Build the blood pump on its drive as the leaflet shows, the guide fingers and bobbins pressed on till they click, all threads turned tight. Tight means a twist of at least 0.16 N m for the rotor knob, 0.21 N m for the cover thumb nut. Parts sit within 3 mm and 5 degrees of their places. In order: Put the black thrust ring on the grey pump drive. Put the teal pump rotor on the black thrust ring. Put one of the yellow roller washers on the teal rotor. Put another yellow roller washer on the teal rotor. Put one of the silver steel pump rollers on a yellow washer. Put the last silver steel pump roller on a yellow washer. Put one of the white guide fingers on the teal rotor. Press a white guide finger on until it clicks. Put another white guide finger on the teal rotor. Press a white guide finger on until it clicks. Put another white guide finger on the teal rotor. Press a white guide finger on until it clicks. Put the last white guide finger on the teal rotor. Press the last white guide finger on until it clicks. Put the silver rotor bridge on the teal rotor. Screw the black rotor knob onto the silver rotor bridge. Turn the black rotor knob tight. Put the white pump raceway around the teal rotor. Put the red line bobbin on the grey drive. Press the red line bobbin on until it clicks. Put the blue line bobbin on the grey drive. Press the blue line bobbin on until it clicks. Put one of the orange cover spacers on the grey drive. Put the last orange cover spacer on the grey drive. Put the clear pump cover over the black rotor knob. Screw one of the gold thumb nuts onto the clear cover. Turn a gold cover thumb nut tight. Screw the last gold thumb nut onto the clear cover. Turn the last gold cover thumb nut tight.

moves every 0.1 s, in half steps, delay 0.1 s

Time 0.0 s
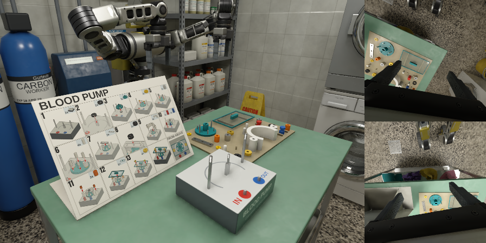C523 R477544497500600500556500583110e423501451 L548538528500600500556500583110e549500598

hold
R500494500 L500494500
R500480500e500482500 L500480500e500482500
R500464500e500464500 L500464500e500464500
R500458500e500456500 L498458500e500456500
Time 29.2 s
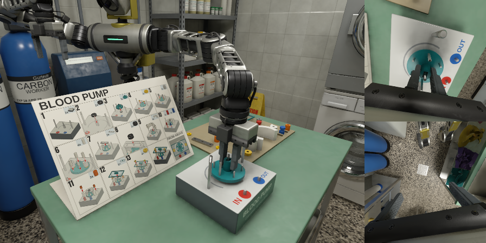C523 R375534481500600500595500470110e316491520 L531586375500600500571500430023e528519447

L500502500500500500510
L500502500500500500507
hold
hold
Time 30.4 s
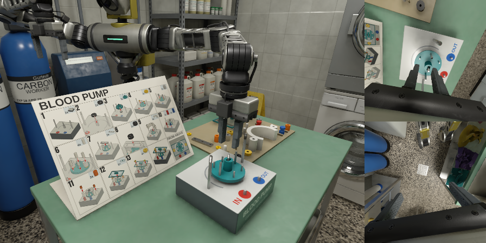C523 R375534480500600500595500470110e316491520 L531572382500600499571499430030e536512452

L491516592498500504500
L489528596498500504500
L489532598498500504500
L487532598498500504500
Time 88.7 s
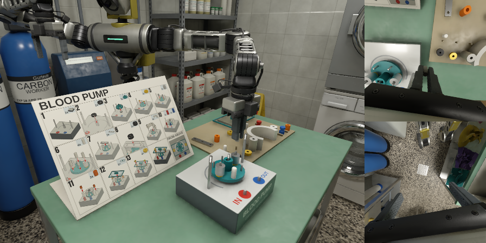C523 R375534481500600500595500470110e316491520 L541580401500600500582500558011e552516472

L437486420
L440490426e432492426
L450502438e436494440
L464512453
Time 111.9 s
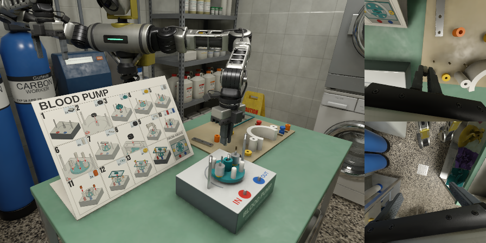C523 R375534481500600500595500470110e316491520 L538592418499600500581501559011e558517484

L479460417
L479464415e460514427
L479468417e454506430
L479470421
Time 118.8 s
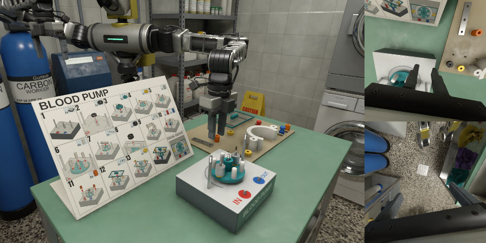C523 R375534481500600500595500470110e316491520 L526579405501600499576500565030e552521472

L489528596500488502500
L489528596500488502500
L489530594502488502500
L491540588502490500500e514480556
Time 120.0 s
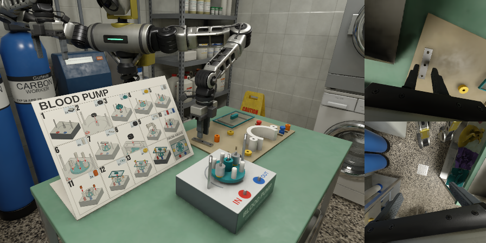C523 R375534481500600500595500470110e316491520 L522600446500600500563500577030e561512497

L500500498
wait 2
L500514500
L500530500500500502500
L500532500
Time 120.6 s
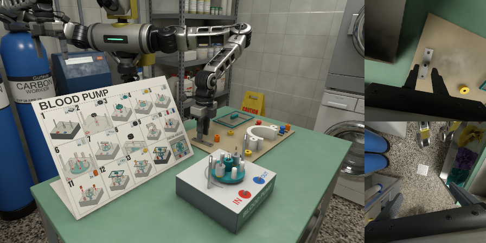C523 R375534481500600500595500470110e316491520 L522601446500600500563500577030e561512496

L500526500
L498516500
L500508500
hold
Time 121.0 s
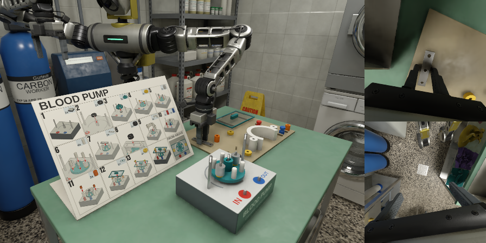C523 R375534481500600500595500470110e316491520 L522607446499600500563500577030e560513493

hold
L500500500498500500470
hold
hold
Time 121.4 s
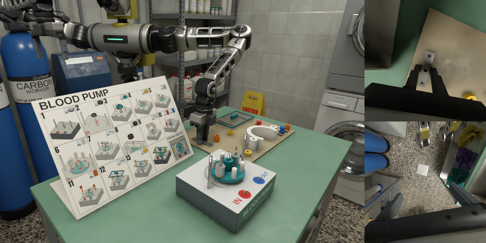C523 R375534481500600500595500470110e316491520 L522607446499600500563501577019e560513493

hold
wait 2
L500488500
L502476498
L512466486500490500500
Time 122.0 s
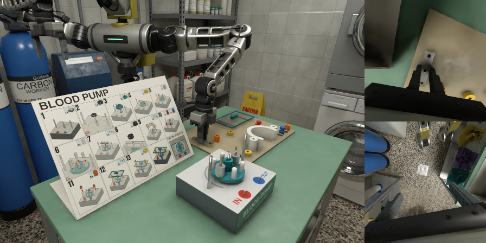C523 R375534481500600500595500470110e316491520 L522606446500600499563501577019e560513494

L523458469502480500500
L533456457502472500500
L536458449500468500500
L534458445500466500500
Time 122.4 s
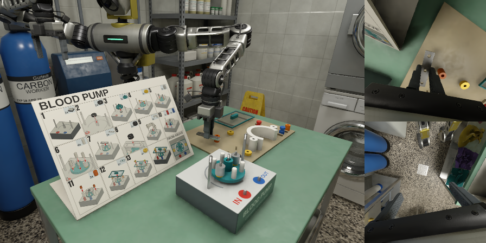C523 R375534481500600500595500470110e316491520 L527597439499600500549500587019e561512496

L532456445500464500500
L528456445500466500500
L524458447500466500500
L520458445500466498500
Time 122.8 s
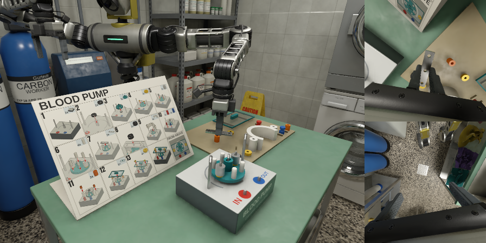C523 R375534481500600500595500470110e316491520 L534587426499600500525500597019e560514492

L518458443500466498500
L514458443498466500500
L510456444498466500500
L508458444500466498500
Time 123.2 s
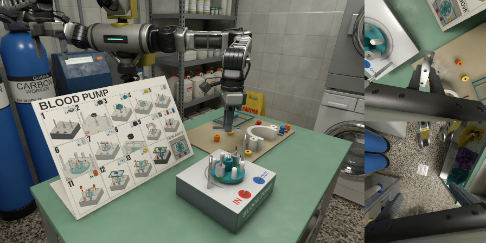C523 R375534481500600500595500470110e316491520 L538577414499600500498500600019e558517485

L506458442500466498500
L502458442500466500500
L496460442500466500500
L492466440500466498500e466496443
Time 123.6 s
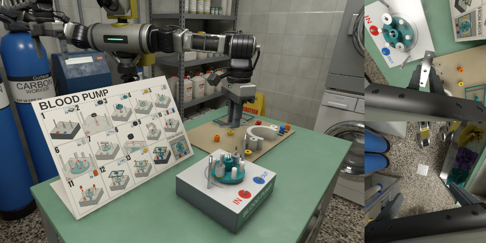C523 R375534481500600500595500470110e316491520 L539568401499600500472500596019e553519473

L488474440500466498500e460492443
L486484440498466500500e456500443
L482498443500466500500e452502446
L478516441500466500500
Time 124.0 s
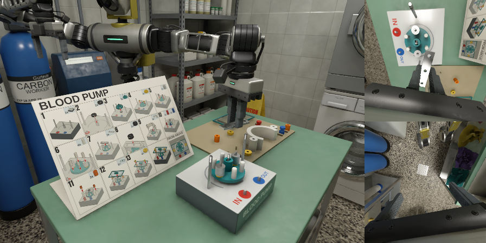C523 R375534481500600500595500470110e316491520 L536563388499600500447500585019e544519460

L476532439498466498500
L480548453498474498500
L489554470500484500500
L496538486
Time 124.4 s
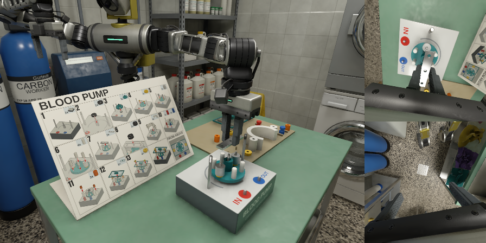C523 R375534481500600500595500470110e316491520 L531571377500600500430500571019e531521449

L498518496498498500500
L500506500
L502502502500500500500
L500502500
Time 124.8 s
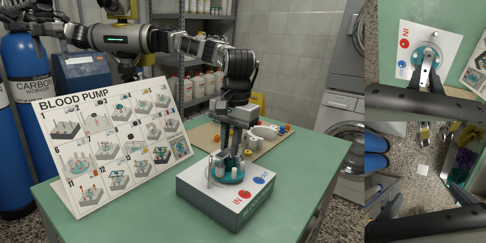C523 R375534481500600500595500470110e316491520 L531575375500600500428500570019e529523448

hold
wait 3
L502502500500498500500
L502504500500496500500
L500506500
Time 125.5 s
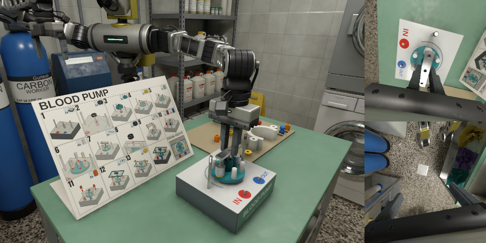C523 R375534481500600500595500470110e316491520 L531575375500600500428500570019e529523448

L498508500
L498510500
L500510500
L500508500
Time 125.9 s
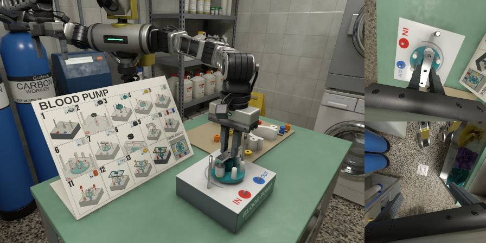C523 R375534481500600500595500470110e316491520 L531577375500600500427500569019e529524448

L500508500
L500510500
L500510500
L500510500
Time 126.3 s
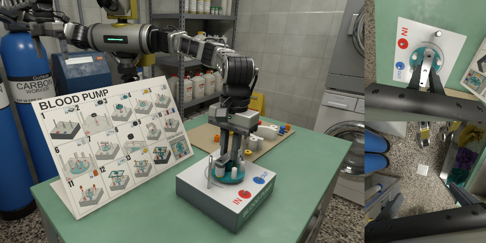C523 R375534481500600500595500470110e316491520 L531579375500600500427500569019e529525448

L500506500
hold
L500500500
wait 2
L500500500500500500510
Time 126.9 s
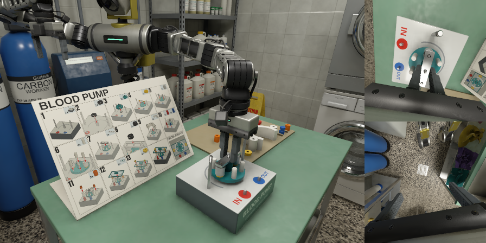C523 R375534481500600500595500470110e316491520 L531581375500600500427500569019e529525448

L500500500500500500507
hold
hold
L500494500
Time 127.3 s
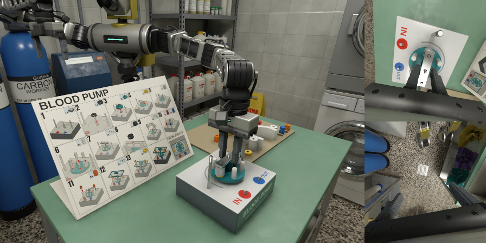C523 R375534481500600500595500470110e316491520 L531581375500600500427500569026e529525448

L500482500
L498470510
L493460530500502498500
L494470554500506500511
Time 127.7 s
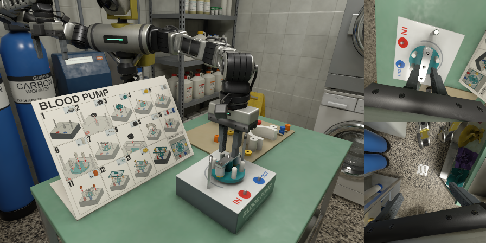C523 R375534481500600500595500470110e316491520 L531576377500600500428500569026e530524448

L495496580500508500500
L503522596502510500500
L515540600502510502500
L531548591500510502500
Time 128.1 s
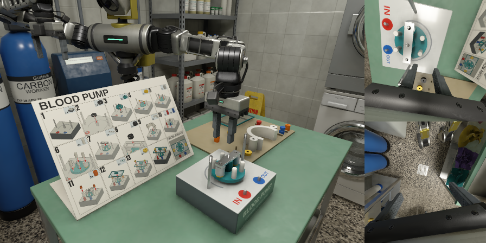C523 R375534481500600500595500470110e316491520 L531576395501600500432501574037e545523463

L549550582500512502500
L560554570502510502500
L566560556502508500500
L557564538500506500500
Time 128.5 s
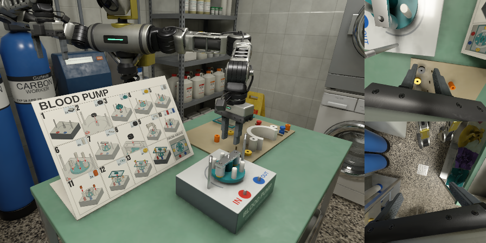C523 R375534481500600500595500470110e316491520 L542588412500600500438500579037e556519480

L539566525500504500500
L522552513
L508528504
L502510500
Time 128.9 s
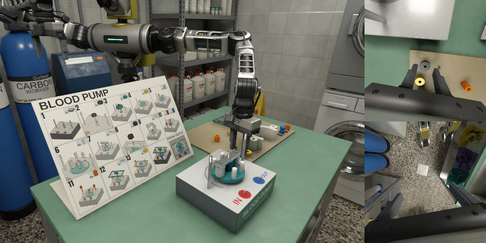C523 R375534481500600500595500470110e316491520 L549600417500600500440500580037e557518483

L500504500
L500502500
hold
hold
L498518500
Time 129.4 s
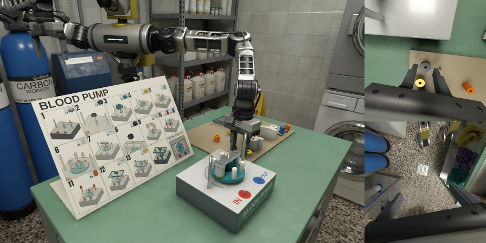C523 R375534481500600500595500470110e316491520 L549601417500600500440500580037e557519483

L496534500500502502500
L498528500
L500510498500500500500
hold
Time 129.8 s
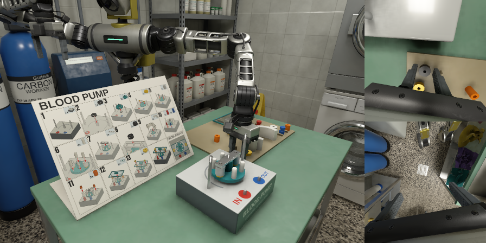C523 R375534481500600500595500470110e316491520 L549606417499600500441500581037e557520482

hold
L500500500500500500463
hold
hold
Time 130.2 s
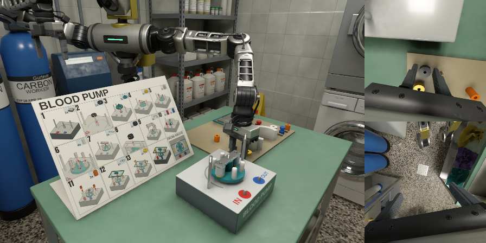C523 R375534481500600500595500470110e316491520 L549607417500600500441500581025e556520481

hold
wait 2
L500488500
L498474500
L488456492500498500500
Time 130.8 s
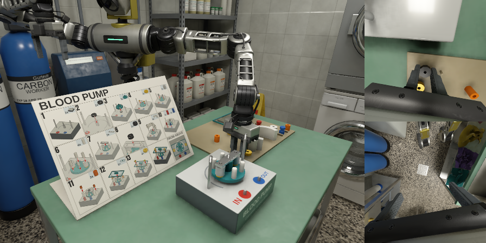C523 R375534481500600500595500470110e316491520 L549605417500600500441500581025e557520482

L473442483500494500500
L457430471500492500500
L447426462500488500500
L442434448500484500500
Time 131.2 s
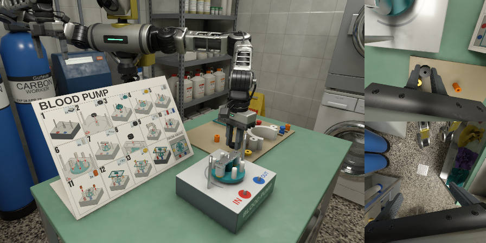C523 R375534481500600500595500470110e316491520 L542591412500600500437500578025e557519482

L442446432500482500500e468518435
L451452418500480500500e453514420
L467452409500480500500e443508416
L485456406500480500500
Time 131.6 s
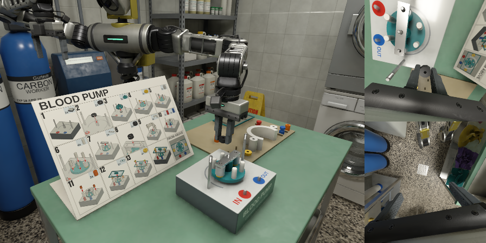C523 R375534481500600500595500470110e316491520 L530579396500600500426500568025e550523468

L501462408498482498500
L509482424498486498500
L510502444500490500500
L509510468500494500500
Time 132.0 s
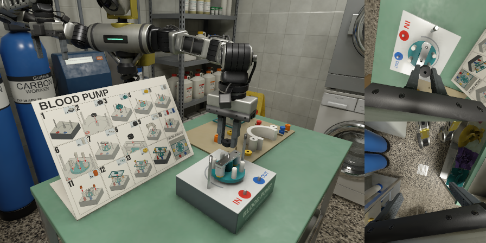C523 R375534481500600500595500470110e316491520 L530572378500600500418499558025e534522451

L506512490498498498500
L504508500
hold
L500502500
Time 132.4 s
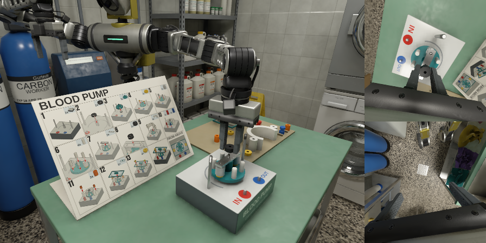C523 R375534481500600500595500470110e316491520 L531574375500600500417500556025e529523447

hold
hold
hold
L500502500
L500504498502500500500
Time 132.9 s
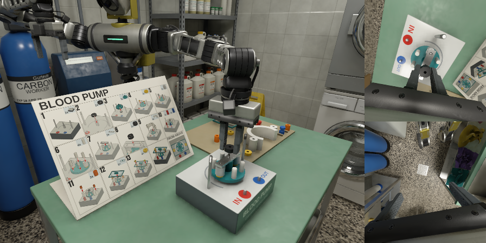C523 R375534481500600500595500470110e316491520 L531574375500600500417500556025e529523448

L500506498
L498506500
L500508500
L500508500
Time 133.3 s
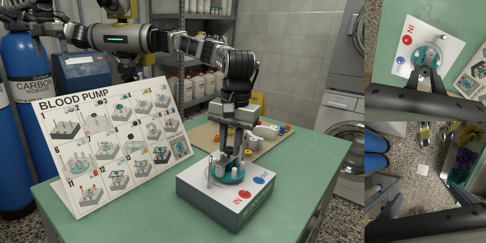C523 R375534481500600500595500470110e316491520 L531576375500600501417500556025e528523447

L500510500
L500512500
L500508500
hold
